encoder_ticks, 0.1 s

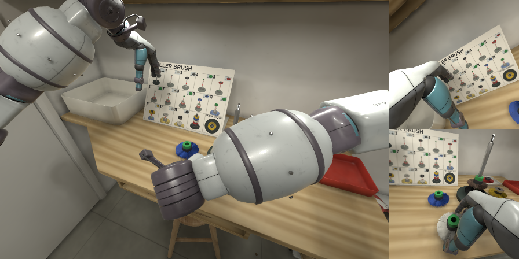R joints 132 14 -110 131 -136 95 -20, 569 133 800, 21 37 -91, 87 -50 0, 61, tips 22 3 153, 21 115 156, 9 55 79. L joints 106 55 -42 105 62 -94 35, 791 340 1039, 0 0 -100, -100 0 0, 119, tips 22 14 152, 30 -130 154, 6 -130 154. Torso joints 287. Camera 260 22 1250, 77 20 -60, 25 -97 0
3548,2212,798,3536,503,3125,1815,61,22,3,153,21,115,156,9,55,79,3255,2676,1573,3240,2749,974,2450,119,22,14,152,30,-130,154,6,-130,154,287

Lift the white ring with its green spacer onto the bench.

3566,2218,819,3544,528,3132,1806,76,22,-9,153,22,124,155,9,54,87,3255,2676,1574,3240,2749,974,2450,119,22,14,152,30,-130,154,6,-130,154,287
